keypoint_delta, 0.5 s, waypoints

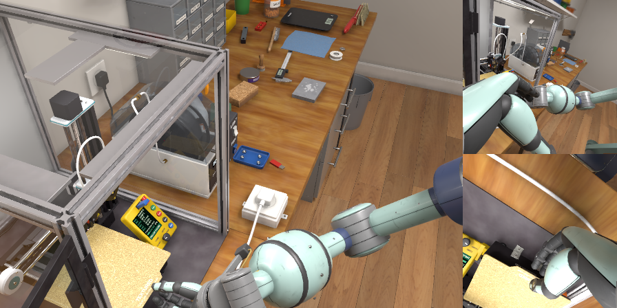R -133 740 438, -89 17 42, 14 98 -11, 14, tips 15 31 124, 24 61 125, 6 59 125, -10 42 60. L 24 509 186, 67 65 36, 46 2 -89, 96, tips 15 12 123, 21 -106 124, 4 -106 125, -13 -107 122. Camera 812, 0 66 75, 100 0 0

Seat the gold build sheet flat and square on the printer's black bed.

R512484495499496500500505499t500500500i499501500m500503500r500499506 L500500500500500500500500500t500500500
